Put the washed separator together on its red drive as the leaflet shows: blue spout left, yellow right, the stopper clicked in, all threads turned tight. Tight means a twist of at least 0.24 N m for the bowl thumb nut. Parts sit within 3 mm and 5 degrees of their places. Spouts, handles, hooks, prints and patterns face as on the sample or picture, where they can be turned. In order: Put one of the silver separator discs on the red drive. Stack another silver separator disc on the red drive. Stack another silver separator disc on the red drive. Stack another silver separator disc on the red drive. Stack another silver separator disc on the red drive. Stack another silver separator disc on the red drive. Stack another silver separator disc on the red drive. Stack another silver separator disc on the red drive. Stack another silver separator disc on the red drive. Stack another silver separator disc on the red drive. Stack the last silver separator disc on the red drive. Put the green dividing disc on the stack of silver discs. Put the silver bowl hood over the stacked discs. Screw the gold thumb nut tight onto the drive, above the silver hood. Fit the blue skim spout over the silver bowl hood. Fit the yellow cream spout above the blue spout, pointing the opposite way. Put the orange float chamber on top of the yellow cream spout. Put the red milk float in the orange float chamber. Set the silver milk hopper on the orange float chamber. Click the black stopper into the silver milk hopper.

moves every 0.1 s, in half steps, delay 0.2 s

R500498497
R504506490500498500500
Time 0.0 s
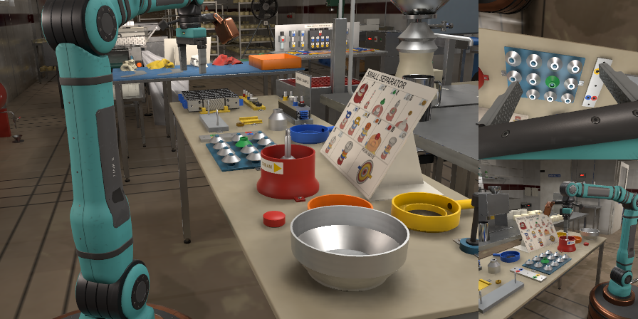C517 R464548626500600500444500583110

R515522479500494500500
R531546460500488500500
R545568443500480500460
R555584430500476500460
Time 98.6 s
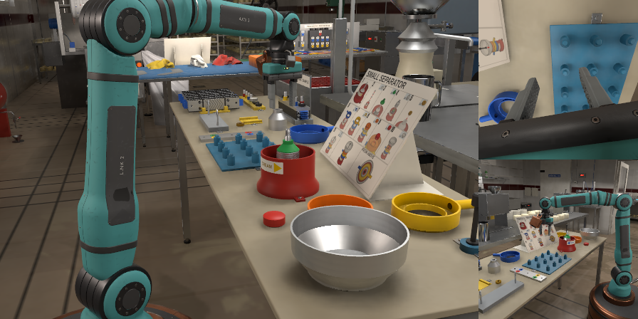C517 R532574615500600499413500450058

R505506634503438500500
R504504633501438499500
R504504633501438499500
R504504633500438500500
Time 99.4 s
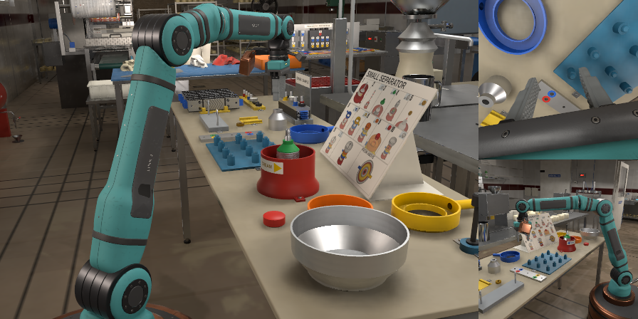C517 R533577663500600499473499404058

R504504633500438500500
R504506633501438499500
R504506630501440499500
R505510629501440499500
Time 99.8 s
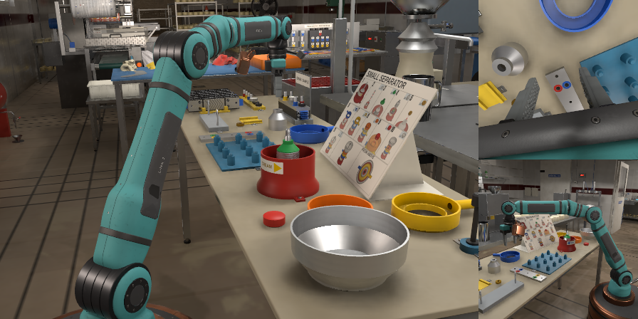C517 R534578687500600499511499401058

R505518620500444500500
R502534586501460501500
R502542547501478501500
R502528513
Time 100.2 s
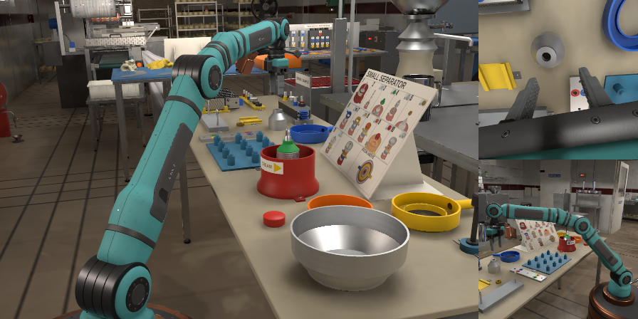C517 R535582708500600499544499410058

R500512500
hold
hold
hold
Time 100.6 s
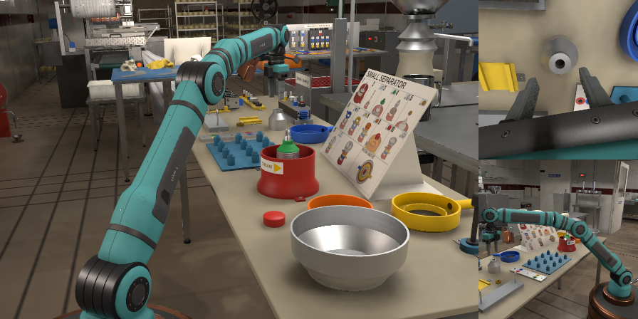C517 R535586710500600500547500412058

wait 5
R501510496
R504524496
R507542493
R508550494
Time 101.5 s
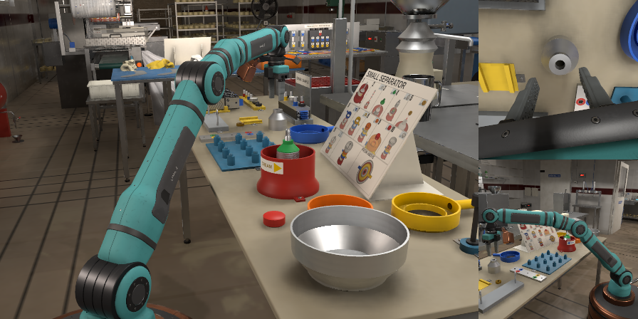C517 R535588710500600500546500411058

R506550494
R503542497
R500524497
R500510497
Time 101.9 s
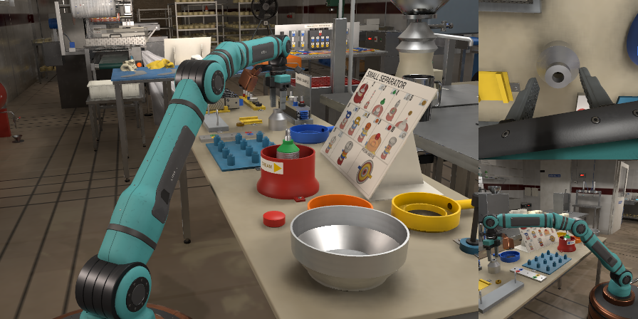C517 R536597710500600500546500411058

hold
hold
hold
R500496497500498500470
hold
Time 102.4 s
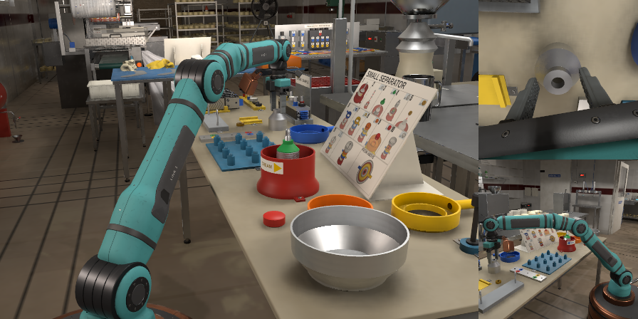C517 R536599710500600500546500411058

hold
hold
R499484496
R499466496
R499432496
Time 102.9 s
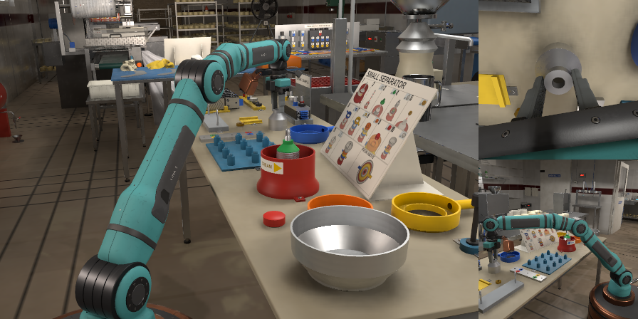C517 R536599710500600500547500412038

R500396497
R500372489501502499500
R498368473501504499500
R497382443501506499500
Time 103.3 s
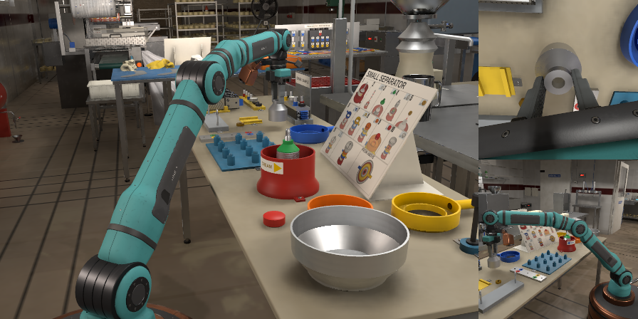C517 R536584709500600500547500412038

R494406412500508500500
R494434387500510500500
R492456371500512500500
R493472364500514500500
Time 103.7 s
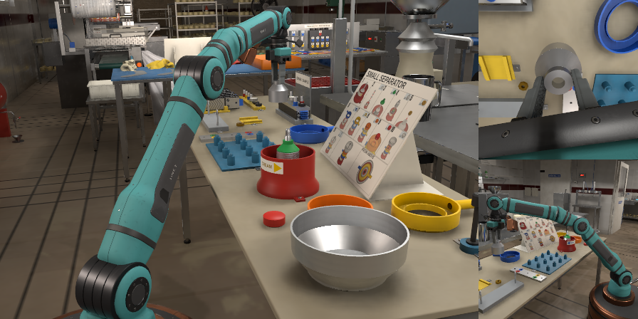C517 R536567697500600500543500410038

R493480361500514500500
R493482361500514500500
R492480363500514500500
R492480363500514500500
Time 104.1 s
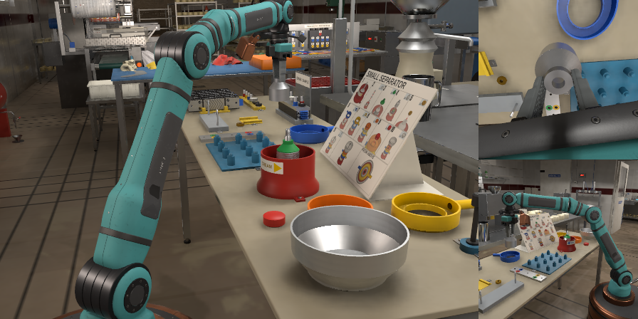C517 R535564673500600500535500406038

R492480363499514501500
R493480361499514501500
R495480363500514500500
R495480363499514499500
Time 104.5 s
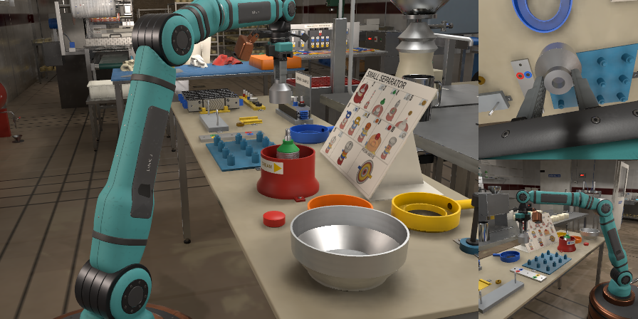C517 R534561649500600500527500404038

R492480363499514499500
R492480363500514500500
R493480361500514500500
R495480363500514500500
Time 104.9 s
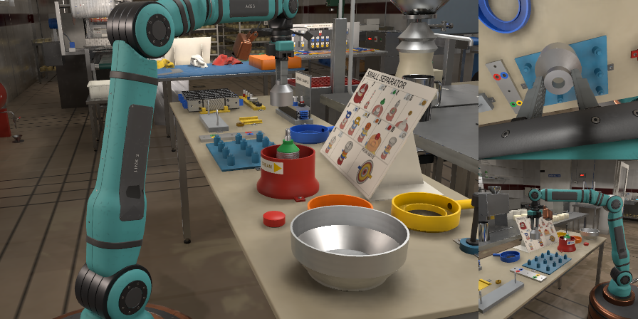C517 R533559625500600500519500402038

R493480364499514501500
R493480364499514501500
R492480363500514500500
R492482363499514499500
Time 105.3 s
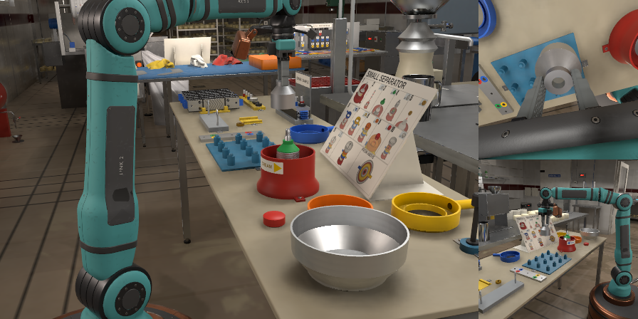C517 R532556601500600500510500401038

R492482363499514499500
R493488364499514499500
R493492364500514500500
R493500364500514500500
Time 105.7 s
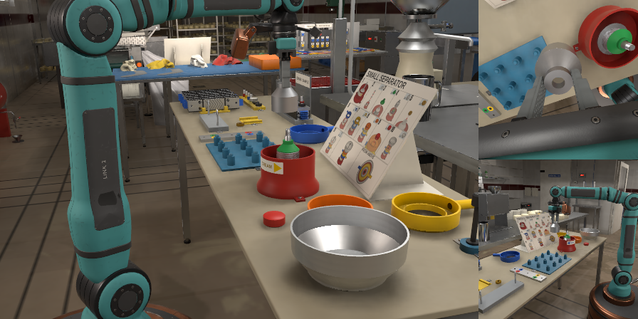C517 R531554577500600500502500400038

R493506364499514501500
R494510378497512500500
R495510402497510500500
R497506438
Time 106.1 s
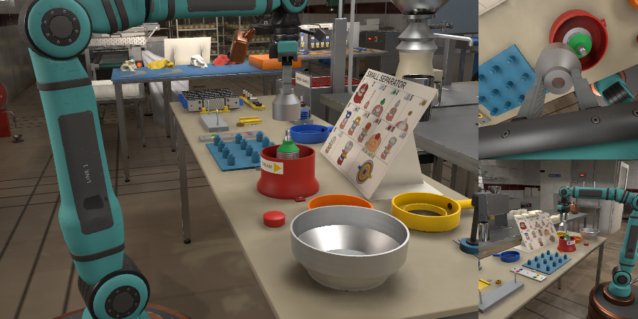C517 R530555554500600500494500400038

R497502469
hold
hold
R500496500
